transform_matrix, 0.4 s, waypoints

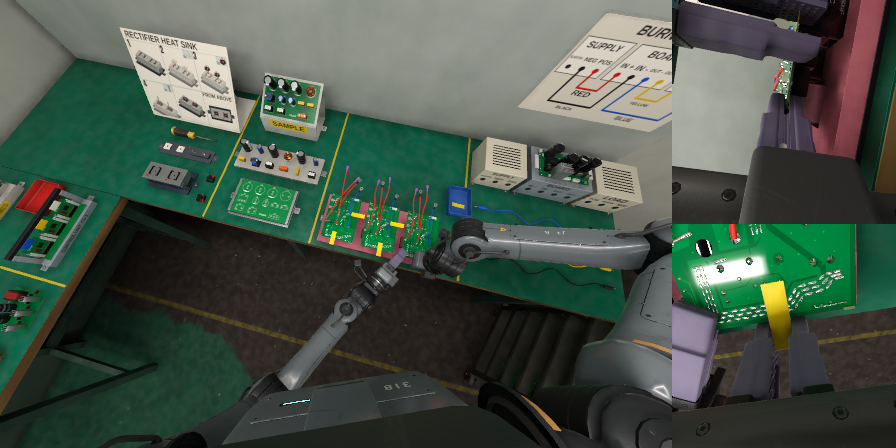R 279 -297 59, 8 -3 -100, -37 -93 0, 14. L 324 -253 56, 61 -79 0, 0 0 -100, 2. Base. Camera 211 -7 818, 31 -4 -95, -14 -99 0
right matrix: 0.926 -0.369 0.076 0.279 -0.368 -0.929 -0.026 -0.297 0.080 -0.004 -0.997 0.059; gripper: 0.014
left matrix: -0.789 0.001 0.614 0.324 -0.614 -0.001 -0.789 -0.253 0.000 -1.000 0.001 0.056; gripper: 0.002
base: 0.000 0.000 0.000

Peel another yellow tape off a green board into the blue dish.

right matrix: 0.913 -0.370 -0.171 0.280 -0.364 -0.929 0.065 -0.298 -0.183 0.003 -0.983 0.071; gripper: 0.000
left matrix: -0.790 0.002 0.613 0.325 -0.613 -0.001 -0.790 -0.252 -0.001 -1.000 0.002 0.057; gripper: 0.000
